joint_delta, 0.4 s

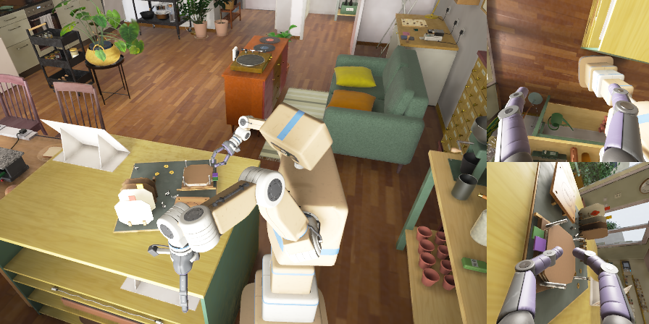R joints 12 65 -6 51 -73 46 26, 394 -488 105, 62 70 -36, 48 2 88, 15, tips 0 -16 147, 0 15 146. L joints 158 1 126 77 84 72 -58, 338 423 443, 0 0 -100, 0 -100 0, 126, tips 0 75 146, 0 -74 147. Torso joints 575. Base. Camera 163 905 1241, 4 -78 -63, -100 -4 -1

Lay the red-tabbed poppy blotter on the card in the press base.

R322389808797554283801499t500499499i500500500 L498499499499501498500500 B500500500
